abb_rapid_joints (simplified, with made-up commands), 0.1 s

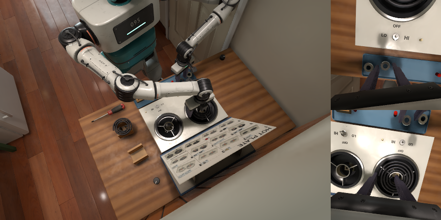R joints 90 -3 -104 56 -82 78 72, 530 30 865, 0 0 -100, 23 97 -1, 63. L joints 90 37 -114 127 74 -71 -86, 318 133 817, 0 0 -100, 3 -100 0, 48. Torso joints 365. Base. Camera 713 -324 1809, -29 24 -93, 67 75 -1
T_ROB_R: MoveAbsJ [89.7,-2.6,-104.2,56.2,-82.3,78.4,71.6], v10, fine, tool0;
T_ROB_R: g_MoveTo 63.1;
T_ROB_L: MoveAbsJ [89.5,37.5,-114.1,126.6,74.4,-70.9,-86.4], v10, fine, tool0;
T_ROB_L: g_MoveTo 48.4;
Set_torso [365.5];
Set_base [0.0,0.0,0.0];

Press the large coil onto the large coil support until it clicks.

T_ROB_R: MoveAbsJ [90.6,-4.1,-103.3,54.2,-81.5,79.9,70.9], v100, fine, tool0;
T_ROB_L: MoveAbsJ [89.5,37.5,-114.1,126.6,74.4,-70.9,-86.5], v10, fine, tool0;
